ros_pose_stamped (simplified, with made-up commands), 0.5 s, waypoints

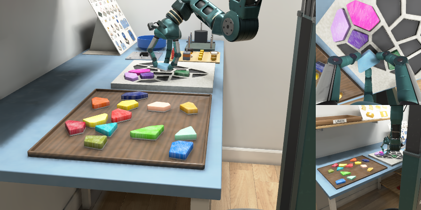R 354 -231 71, 12 5 -99, -93 -33 -13, 45, tips 0 -30 153, 26 15 152, -27 16 152. Base. Camera 262 1184 395, 8 -94 -32, -100 -8 0
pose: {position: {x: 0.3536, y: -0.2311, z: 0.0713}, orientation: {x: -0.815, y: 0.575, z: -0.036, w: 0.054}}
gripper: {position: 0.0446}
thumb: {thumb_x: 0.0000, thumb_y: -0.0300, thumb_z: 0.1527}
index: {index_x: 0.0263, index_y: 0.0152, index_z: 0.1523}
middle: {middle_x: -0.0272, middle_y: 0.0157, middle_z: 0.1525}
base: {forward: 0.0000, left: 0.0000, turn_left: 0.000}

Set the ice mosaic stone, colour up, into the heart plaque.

pose: {position: {x: 0.3548, y: -0.2318, z: 0.0462}, orientation: {x: -0.821, y: 0.568, z: -0.033, w: 0.051}}
gripper: {position: 0.0297}
thumb: {thumb_x: 0.0000, thumb_y: -0.0234, thumb_z: 0.1510}
index: {index_x: 0.0233, index_y: 0.0122, index_z: 0.1510}
middle: {middle_x: -0.0216, middle_y: 0.0097, middle_z: 0.1506}
